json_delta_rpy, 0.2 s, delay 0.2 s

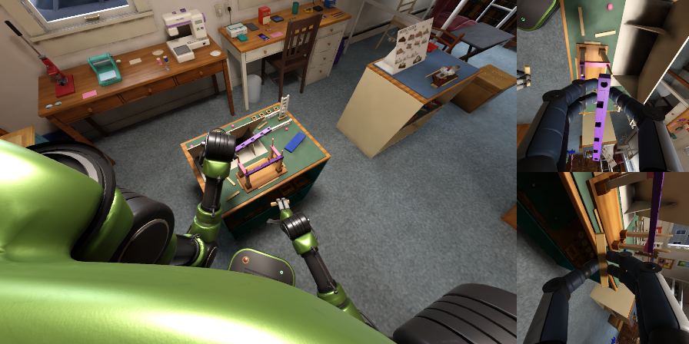R 393 3 139, 73 37 -57, 51 26 82, 7, tips 0 -13 145, 12 12 146, -12 12 147. L 465 250 343, 30 -2 -95, 64 75 18, 11, tips 0 15 145, 12 -13 146, -12 -13 146. Base. Camera 100 15 934, 47 15 -87, 30 -96 0

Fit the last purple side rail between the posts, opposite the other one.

{"right": {"position": {"x": -0.4, "y": 0.9, "z": 0.2}, "grip": 0.00}, "left": {"position": {"x": 13.9, "y": 0.2, "z": -11.8}, "rotation": {"roll": -0.2, "pitch": 3.1, "yaw": 0.0}, "grip": 0.00}, "base": {"forward": 0.3, "left": -0.4, "turn_left": 0.0}}
